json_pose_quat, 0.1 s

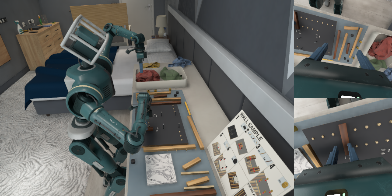R 341 -103 75, 0 0 -100, -1 100 0, 31. L 335 247 317, 1 1 -100, 0 100 1, 91. Base. Camera 352 -1030 858, 1 85 -53, 100 -4 -5
{"right": {"position": [0.341, -0.103, 0.075], "rotation": [0.000, 0.005, -1.000, 0.000], "gripper": 0.031}, "left": {"position": [0.335, 0.247, 0.317], "rotation": [0.003, 0.000, 1.000, 0.003], "gripper": 0.091}, "base": [0.000, 0.000, 0.000]}

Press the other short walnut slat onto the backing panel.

{"right": {"position": [0.378, -0.146, 0.085], "rotation": [0.000, 0.044, -0.999, 0.000], "gripper": 0.032}, "left": {"gripper": 0.051}}
